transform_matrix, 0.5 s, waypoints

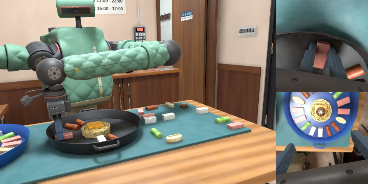R 535 -569 291, 0 0 -100, 0 -100 0, 110. L 624 -328 32, 0 0 -100, -97 25 0, 24. Base. Camera 1332 -498 313, -80 56 -22, 58 81 -5
right matrix: 1.000 0.000 -0.002 0.535 0.000 -1.000 0.000 -0.569 -0.002 0.000 -1.000 0.291; gripper: 0.110
left matrix: -0.250 -0.968 -0.005 0.624 -0.968 0.250 0.000 -0.328 0.001 0.004 -1.000 0.032; gripper: 0.024
base: 0.000 0.000 0.000

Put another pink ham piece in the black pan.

left matrix: -0.250 -0.968 -0.005 0.624 -0.968 0.250 0.000 -0.328 0.001 0.005 -1.000 0.042; gripper: 0.039
